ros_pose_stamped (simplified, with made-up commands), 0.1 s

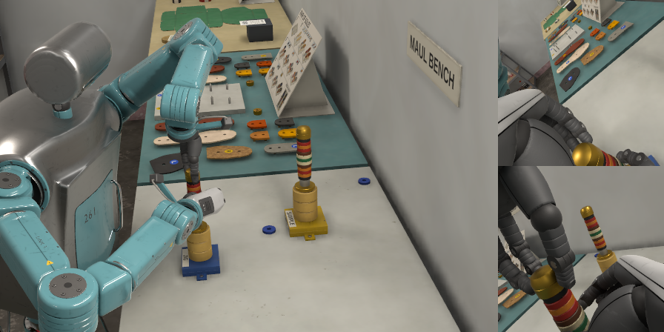R 380 35 169, -54 74 -41, 81 59 0, 15, tips 16 26 124, 16 67 125, 6 45 63. L 378 40 231, 2 0 -100, 39 -92 1, 28, tips 16 -24 125, 21 -67 126, 4 -68 125. Base. Camera 844 -1277 902, -23 87 -43, 97 23 -5
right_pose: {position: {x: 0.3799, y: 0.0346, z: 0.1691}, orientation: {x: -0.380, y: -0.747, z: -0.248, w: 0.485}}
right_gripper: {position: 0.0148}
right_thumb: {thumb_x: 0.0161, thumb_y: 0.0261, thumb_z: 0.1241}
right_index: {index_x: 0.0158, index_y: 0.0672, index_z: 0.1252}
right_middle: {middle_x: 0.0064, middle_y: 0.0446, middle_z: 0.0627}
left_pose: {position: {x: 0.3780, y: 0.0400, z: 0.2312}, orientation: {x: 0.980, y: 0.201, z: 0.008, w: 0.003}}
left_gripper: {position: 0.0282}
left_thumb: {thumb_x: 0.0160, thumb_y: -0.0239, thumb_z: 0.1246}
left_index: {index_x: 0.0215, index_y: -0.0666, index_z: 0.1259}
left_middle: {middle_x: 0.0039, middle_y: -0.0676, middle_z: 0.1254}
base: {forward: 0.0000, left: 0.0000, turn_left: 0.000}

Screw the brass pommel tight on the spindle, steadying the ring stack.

right_pose: {position: {x: 0.3798, y: 0.0346, z: 0.1689}, orientation: {x: -0.380, y: -0.747, z: -0.248, w: 0.486}}
right_gripper: {position: 0.0001}
right_thumb: {thumb_x: 0.0178, thumb_y: 0.0436, thumb_z: 0.1191}
right_index: {index_x: 0.0175, index_y: 0.0526, index_z: 0.1208}
right_middle: {middle_x: 0.0064, middle_y: 0.0447, middle_z: 0.0627}
left_pose: {position: {x: 0.3779, y: 0.0412, z: 0.2311}, orientation: {x: 0.920, y: 0.392, z: 0.007, w: 0.006}}
left_gripper: {position: 0.0364}
left_thumb: {thumb_x: 0.0155, thumb_y: -0.0195, thumb_z: 0.1246}
left_index: {index_x: 0.0215, index_y: -0.0732, index_z: 0.1259}
left_middle: {middle_x: 0.0039, middle_y: -0.0721, middle_z: 0.1254}
